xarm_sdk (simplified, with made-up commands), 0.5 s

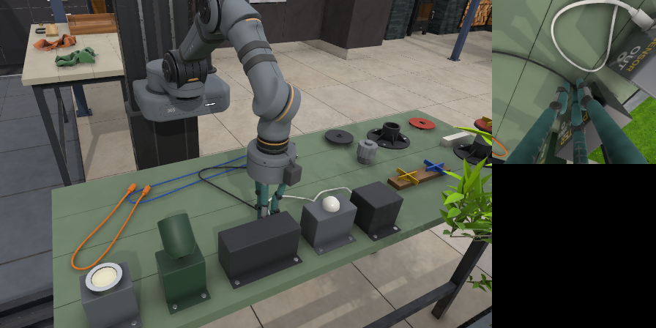R 632 63 854, 0 0 -100, 24 97 0, 18. Base. Camera 1127 -250 1391, -74 38 -55, 44 90 4
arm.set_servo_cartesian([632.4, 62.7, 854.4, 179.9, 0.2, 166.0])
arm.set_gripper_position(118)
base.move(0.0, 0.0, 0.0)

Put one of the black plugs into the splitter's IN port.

arm.set_servo_cartesian([651.3, 62.0, 855.3, 179.6, 0.3, 166.7])
arm.set_gripper_position(2)
base.move(0.0, -0.1, 0.0)
